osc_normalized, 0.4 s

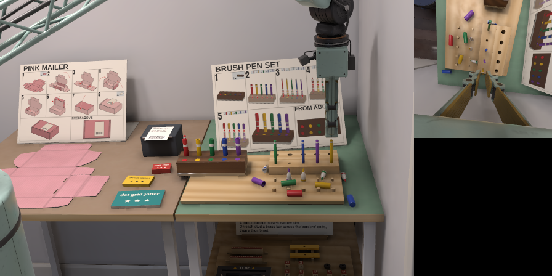R 723 -731 927, 0 0 -100, 100 -2 0, 17. Base. Camera -761 -641 1519, 91 16 -38, 14 -99 -9

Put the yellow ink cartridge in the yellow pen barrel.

[0.000, 0.000, -0.059, 0.000, 0.000, 0.000, 0.80, 0.000, 0.000, 0.000]
